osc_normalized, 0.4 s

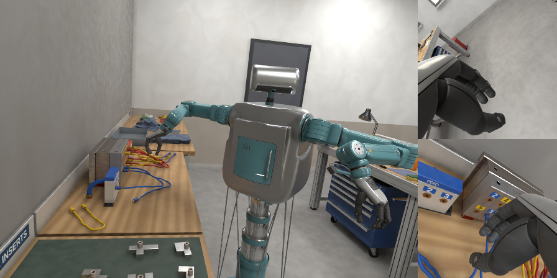R 303 -497 228, 2 0 -100, 33 -94 0, 28, tips 15 25 124, 21 69 125, 4 68 125. L 275 504 238, 0 0 -100, -34 -94 0, 28, tips 15 -26 125, 21 -68 126, 4 -68 125. Base. Camera 1207 596 633, -76 -61 -22, -64 77 8

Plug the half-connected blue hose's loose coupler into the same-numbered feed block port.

[0.473, 0.146, -0.166, 0.019, -0.092, -0.066, 0.41, 0.000, 0.000, 0.000, 0.000, 0.000, 0.000, 0.000, 0.000, 0.000, 0.000, 0.000, 0.000, 0.000, 0.000, 0.000, 0.43, 0.000, 0.000, 0.000, 0.000, 0.000, 0.000, 0.000, 0.000, 0.000, 0.000, 0.000, 0.000]
